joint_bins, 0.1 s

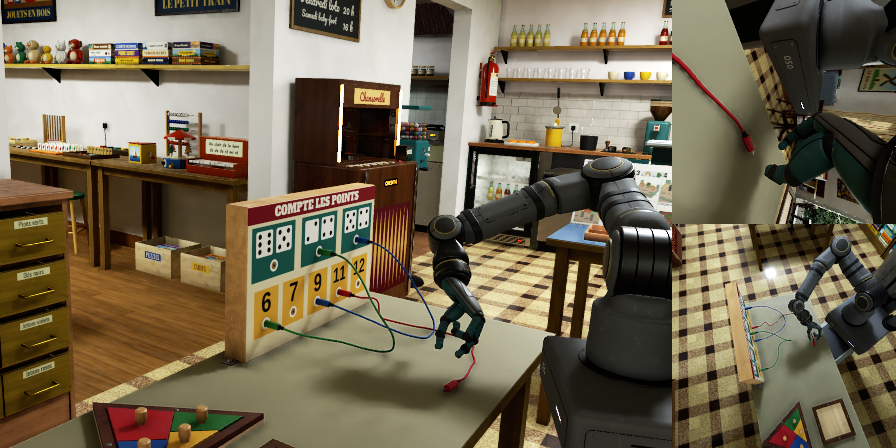R joints 96 69 77 121 -24 73 -159, 330 -32 68, 37 51 -77, -82 57 -2, 15, tips 12 20 104, 13 59 106, 5 36 62. Torso joints 483. Base. Camera 344 947 457, 18 -96 -19, -98 -20 4

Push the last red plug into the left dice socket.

126 129 126 126 127 128 128 46 128 128 128 128 128 128 128 128 128 128 128 128 128
